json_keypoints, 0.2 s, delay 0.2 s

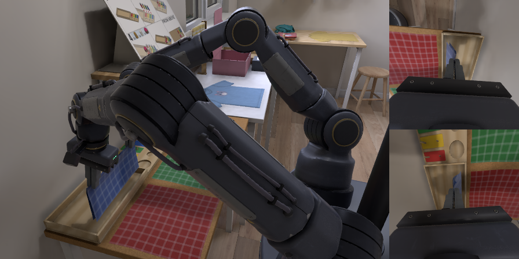R 621 -91 927, 21 2 -98, -97 -9 -21, 2. L 606 103 927, 21 2 -98, 97 8 21, 2. Base. Camera 147 531 1405, 33 -80 -50, -93 -37 -1
{"right": {"points": [596.5, -93.2, 1044.4, 632.0, -90.1, 929.3, 610.3, -91.9, 924.7]}, "left": {"points": [580.4, 100.3, 1044.3, 616.5, 103.4, 929.4, 595.0, 101.6, 924.7]}, "base": [0.0, 0.0, 0.000]}

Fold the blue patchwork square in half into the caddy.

{"right": {"points": [638.8, -90.5, 1036.9, 685.0, -86.1, 925.7, 665.0, -87.8, 919.4]}, "left": {"points": [622.9, 104.0, 1037.3, 669.2, 107.3, 926.2, 650.2, 105.7, 920.0]}, "base": [0.0, 0.1, 0.000]}
